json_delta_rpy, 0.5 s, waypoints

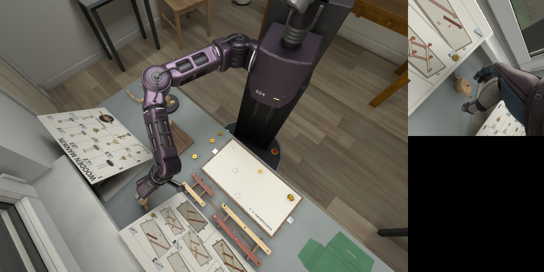R 606 -244 855, -10 -20 -97, 91 -42 -1, 58, tips 13 4 105, 20 74 105, 5 75 106, -9 34 55, -18 32 50. Base. Camera 651 17 1606, -40 -23 -89, -46 89 -2

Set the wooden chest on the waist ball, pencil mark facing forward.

{"arm": {"position": {"x": 34.2, "y": -44.1, "z": -74.5}, "rotation": {"roll": -2.1, "pitch": 0.0, "yaw": -14.5}, "grip": 0.73, "thumb": {"thumb_x": -0.4, "thumb_y": -0.6, "thumb_z": 0.1}, "index": {"index_x": 0.0, "index_y": 0.2, "index_z": 0.0}, "middle": {"middle_x": 0.0, "middle_y": 0.5, "middle_z": 0.0}, "ring": {"ring_x": -0.1, "ring_y": 0.1, "ring_z": -0.6}, "little": {"little_x": 0.3, "little_y": 0.0, "little_z": 0.1}}, "base": {"forward": -0.1, "left": -0.1, "turn_left": 0.0}}
